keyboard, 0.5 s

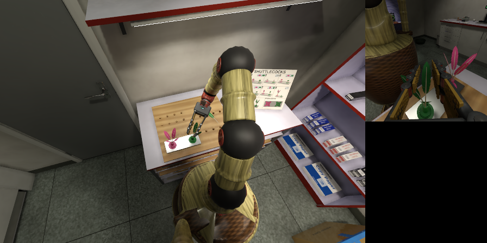R 57 718 364, -42 32 -85, -90 -5 42, 29. Camera 897, 0 85 52, 100 0 0

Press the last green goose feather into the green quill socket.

> r51 s1
